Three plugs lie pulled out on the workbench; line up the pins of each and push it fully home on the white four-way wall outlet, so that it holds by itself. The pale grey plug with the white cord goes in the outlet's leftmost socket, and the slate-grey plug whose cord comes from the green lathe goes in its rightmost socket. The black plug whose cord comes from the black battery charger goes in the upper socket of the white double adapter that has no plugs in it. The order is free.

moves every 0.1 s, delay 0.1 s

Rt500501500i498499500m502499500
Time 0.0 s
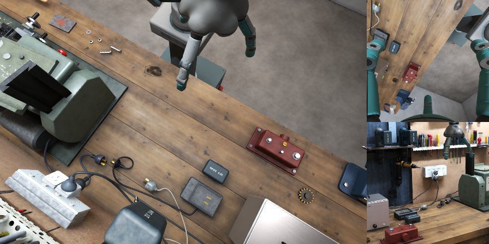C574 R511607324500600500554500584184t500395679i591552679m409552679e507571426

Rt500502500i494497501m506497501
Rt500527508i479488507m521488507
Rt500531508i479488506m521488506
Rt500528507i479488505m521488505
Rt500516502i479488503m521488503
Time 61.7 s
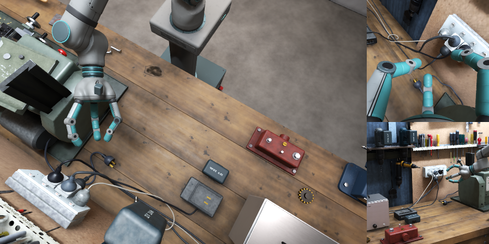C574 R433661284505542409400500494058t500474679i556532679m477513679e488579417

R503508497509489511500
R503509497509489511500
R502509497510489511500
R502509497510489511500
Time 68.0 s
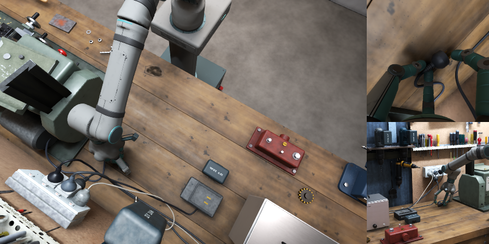C574 R436712271508594467465472411041t500485681i556532679m491507680e481601377

R526499496491503491500
R522499498489503490500
R519499499487503489500
R518500499487503488500
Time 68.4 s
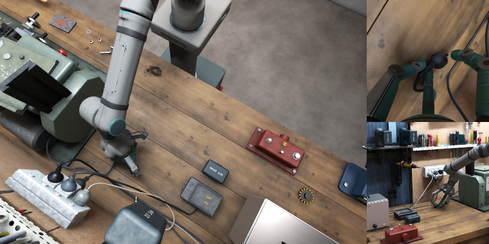C574 R447711269519585451456463418041t500485681i556532679m491507680e481598382

R517500499487503488500m501499499
R514500499487502489500
R511499499486500490500
R506498499490500493500
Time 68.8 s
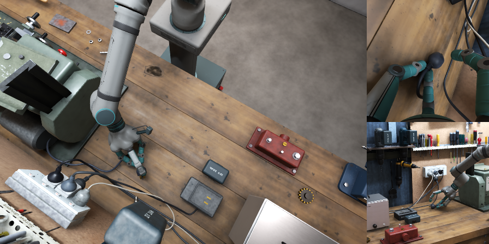C574 R454711268529570435447455428041t500485681i556532679m491507680e478598385

R502499500496500497500m501499500
hold
hold
R500500500500500500500
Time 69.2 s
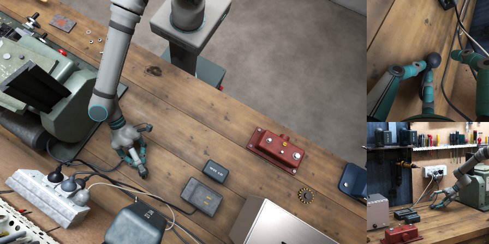C574 R454710267531567432446454430041t500485681i556532679m490507681e477599386

Rm501500499
hold
R500499500
hold
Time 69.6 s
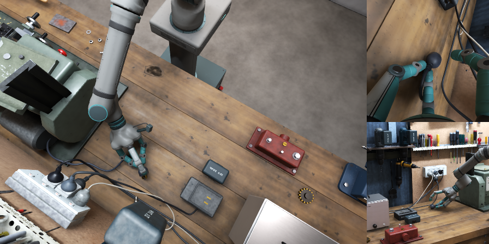C574 R454710267531567432445454430041t500485681i556532679m490507680e477599386

hold
hold
R504500500493499496500
R506500499488499492500
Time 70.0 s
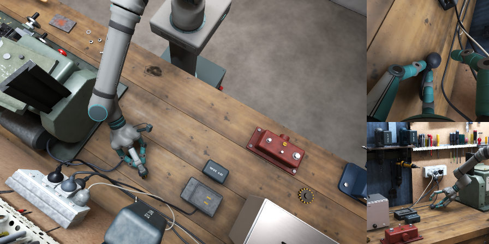C574 R455710267533563430445452432041t500485681i556532679m490507680e477599386

R503500499491500495500
hold
R500500501499499499500
hold
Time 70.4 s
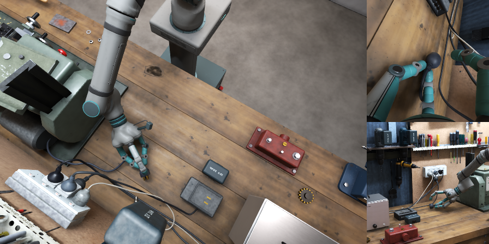C574 R456710267536556425443449435042t500485681i556532679m489507680e474601386

R500500500
hold
hold
Ri488493500
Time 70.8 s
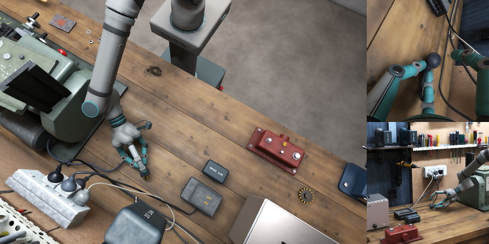C574 R456710267536555425443450435042t500485681i556532679m489507680e474601386

Ri492495504
Ri492495504
Ri492495503
Ri489494502
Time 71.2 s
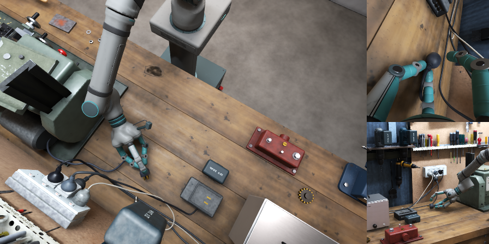C574 R456710267536555425443450435034t500485681i547527683m489507680e474601386

Ri487493500
Ri487492500
Ri486492498
Ri486492497
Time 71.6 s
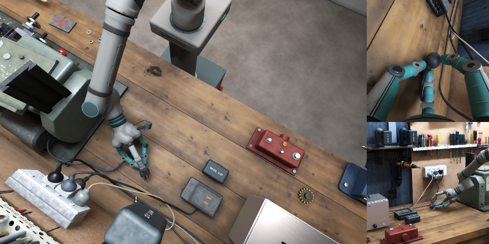C574 R456710267536555425443450435023t500485681i531518683m489507680e474601386

Ri485492496
hold
hold
hold
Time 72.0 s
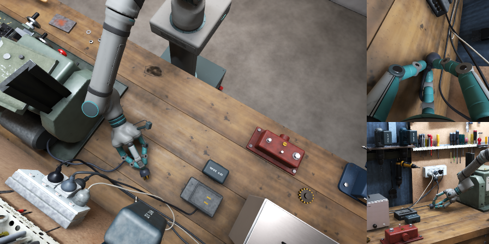C574 R456710267536555425443450435012t500485681i518511679m489507680e474601386

hold
hold
Rt500505498i491495499m501498498
Rm504495497
Rt500506498i493495500m507493495
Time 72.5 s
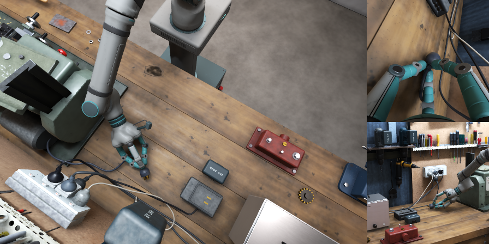C574 R456710267536555425443450435009t500487680i514509679m489507680e474601386

Rt500507497i492494499m510492494
Rt500510495i492493499m513492492
Rt500513493i491492498m516492491
Rt500516491i488490494m518492489
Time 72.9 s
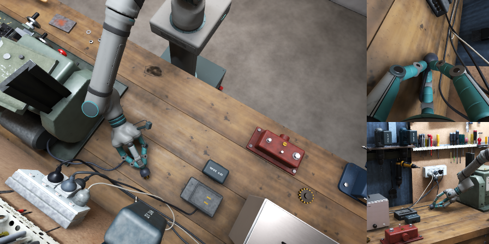C574 R456710267536555425443449435006t500487681i512507682m488505680e474601386

Rt500518489i487488490m519492488
Rt500520488i490490493m520492488
hold
hold
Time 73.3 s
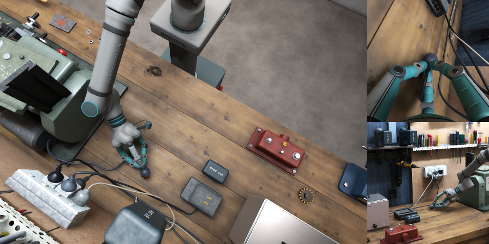C574 R456710267536555425443449435006t500488680i512507682m489506680e474601386

R497482504502506500500
R492464508504512499500
R489460508504515498500
R488468509505517498500
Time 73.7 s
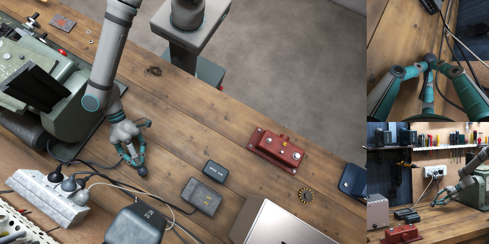C574 R453700269528557423435452441005t500489679i512508682m490507680e480593394

R487470509505518499500
R486471508505517499500
R487472508505517498500
R487472508505517498500
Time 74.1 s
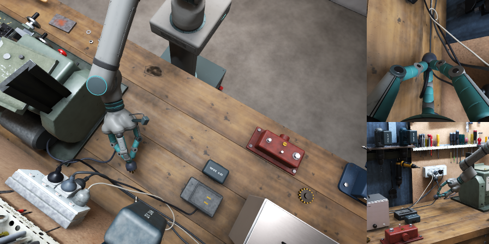C574 R447689273511562422422457455005t500489679i512508682m490507680e486585401

R488474507505516499500
R489477506504515499500
R490478506503514499500
R491480505503512500500
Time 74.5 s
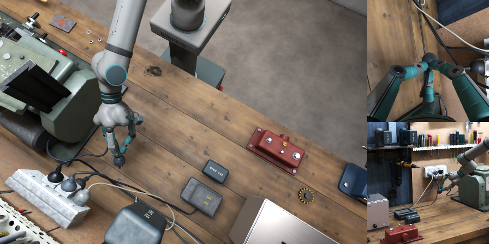C574 R441677277494567426411463474005t500489679i512508682m490507680e493578409

R491481504503512500500
R490481505503513499500
R489481507500514498500
R487483508496515496500
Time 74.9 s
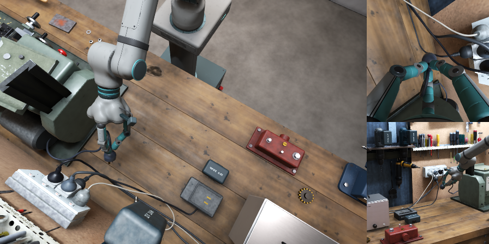C574 R436669279482571432407465489005t500489679i512508682m490507680e496575414

R488490507492514495500
R489495506489511494500
R491497505490509495500
R492497504492507496500
